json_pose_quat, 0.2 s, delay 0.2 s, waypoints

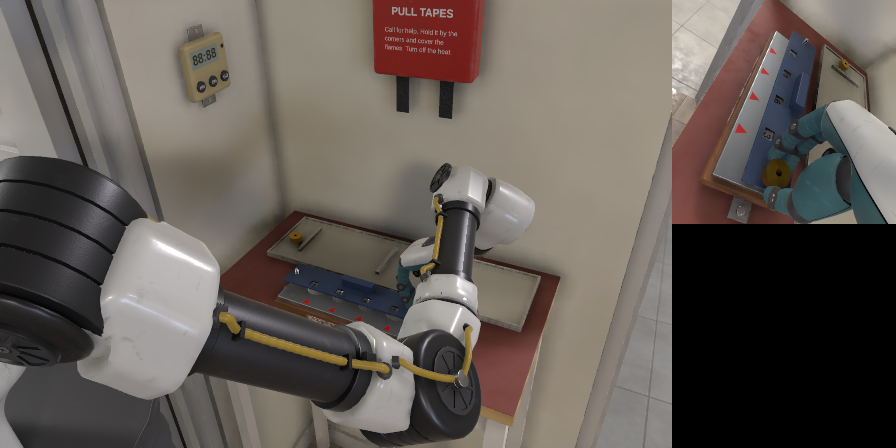R 460 -407 933, -1 -1 -100, 46 89 -1, 20, tips 13 29 125, 25 64 127, 6 63 126, -10 40 66, -21 39 60. Base. Camera -214 -405 1525, 82 16 -54, 15 -99 -6
{"arm": {"position": [0.460, -0.407, 0.933], "rotation": [0.001, -0.239, -0.971, 0.005], "gripper": 0.020, "thumb": [0.013, 0.029, 0.125], "index": [0.025, 0.064, 0.127], "middle": [0.006, 0.063, 0.126], "ring": [-0.010, 0.040, 0.066], "little": [-0.021, 0.039, 0.060]}, "base": [0.000, 0.000, 0.000]}

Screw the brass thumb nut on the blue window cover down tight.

{"arm": {"position": [0.459, -0.407, 0.932], "rotation": [-0.002, -0.578, -0.816, 0.001], "gripper": 0.003, "thumb": [0.017, 0.047, 0.119], "index": [0.023, 0.053, 0.123], "middle": [0.006, 0.054, 0.121], "ring": [-0.010, 0.040, 0.062], "little": [-0.021, 0.039, 0.058]}}
